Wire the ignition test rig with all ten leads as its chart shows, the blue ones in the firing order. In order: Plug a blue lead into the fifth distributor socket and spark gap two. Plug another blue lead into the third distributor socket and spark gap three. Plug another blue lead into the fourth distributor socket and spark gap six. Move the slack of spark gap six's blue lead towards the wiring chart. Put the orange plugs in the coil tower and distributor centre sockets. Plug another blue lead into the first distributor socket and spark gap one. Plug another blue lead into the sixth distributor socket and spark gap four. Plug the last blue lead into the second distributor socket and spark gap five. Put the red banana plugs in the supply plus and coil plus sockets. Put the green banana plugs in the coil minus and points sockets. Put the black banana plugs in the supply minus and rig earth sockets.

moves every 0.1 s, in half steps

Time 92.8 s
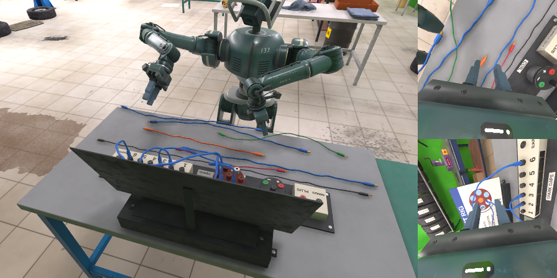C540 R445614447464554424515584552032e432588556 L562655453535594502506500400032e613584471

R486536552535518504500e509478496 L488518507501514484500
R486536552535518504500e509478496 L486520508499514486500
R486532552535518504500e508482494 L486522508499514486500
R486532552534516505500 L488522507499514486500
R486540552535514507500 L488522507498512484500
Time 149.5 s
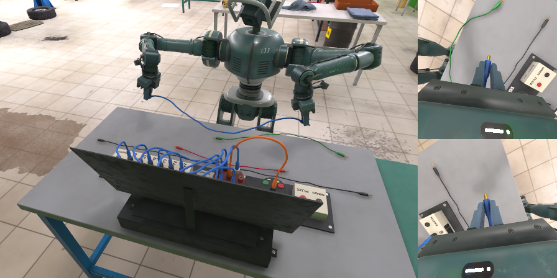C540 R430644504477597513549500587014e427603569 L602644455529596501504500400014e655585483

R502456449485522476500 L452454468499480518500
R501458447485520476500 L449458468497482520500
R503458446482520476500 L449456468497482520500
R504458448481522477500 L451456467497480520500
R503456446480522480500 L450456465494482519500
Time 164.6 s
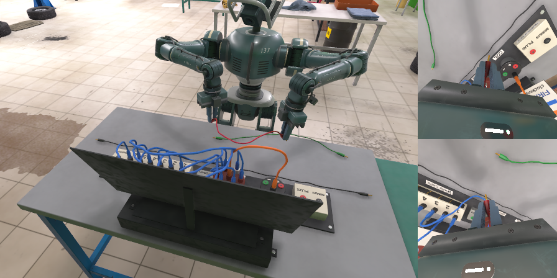C540 R508642456503600493592500539012e456591516 L574642429492600498522500402012e638588473

R563476484476524491500e511494495 L489474495495490526500
R563476484474524492500 L489472495495488526500
R563472484474524492500 L489472495492488526500
R561472485475522493500 L489472495491488524500
R558474485475522496500 L491472494492490523500
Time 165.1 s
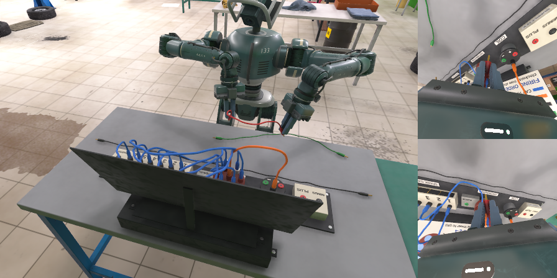C540 R525635452505595469598500518012e461587514 L571635428469595489533500405012e648590477

R554478485475522496500 L491476494494490522500
R545480487480518497500e531472492 L492480496494492519500
R530484490486512498500e524478495 L495486496495494514500
R518490494490508500500 L496490498496496508500
R509498498 L497496500498498504500
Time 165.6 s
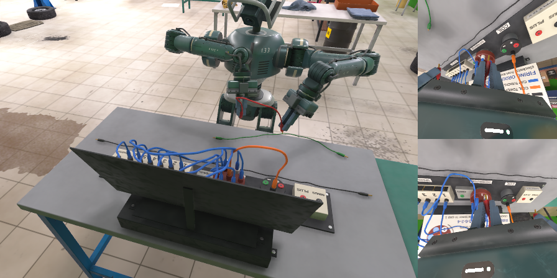C540 R535630450502589455600500505012e468582512 L569630427458589483538500408012e653591479

hold
hold
hold
B501501505
B503504519
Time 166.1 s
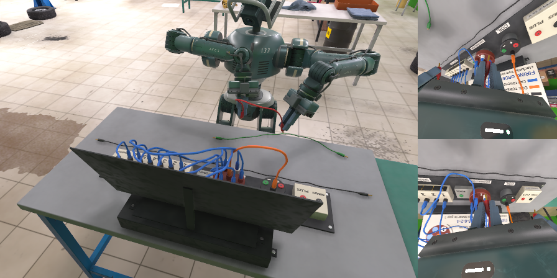C540 R535630449502589455600500505012e469582511 L570630427458589482539500408012e654591480

B506508536
R503500498500500500500 B508511550
B508512555
B507511550
B505508537
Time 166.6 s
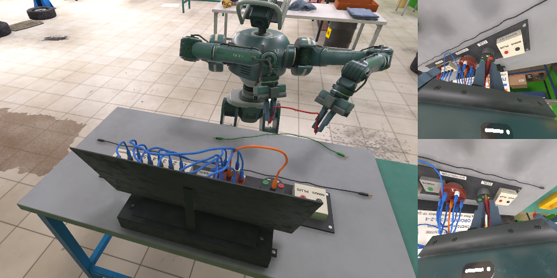C540 R564631441511589456597500524012e485582491 L602630426462589475555500417012e673591492

L498498501 B503504519
hold
hold
hold
hold
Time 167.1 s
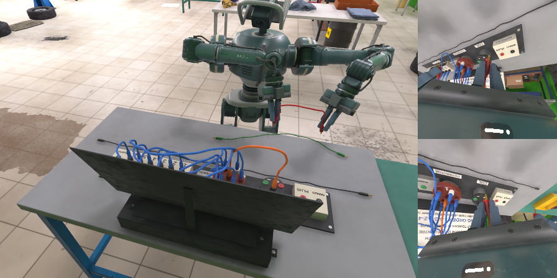C540 R566630441512589456597500526012e488582487 L605630426462589474557500418012e676591495

hold
hold
hold
hold
hold
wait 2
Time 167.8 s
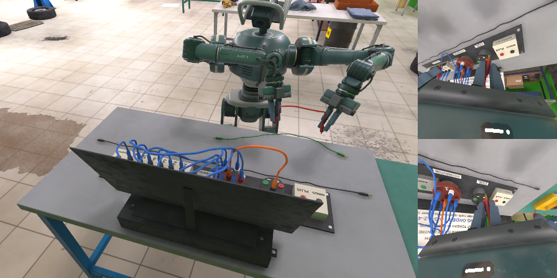C540 R566630441512589456597500526012e488582487 L605630426462589474557500418012e676591495

R499500488 L499500488
R498500474 L497500472
R497500452 L496500451
R498500432 L495500432
R497502415 L494504418
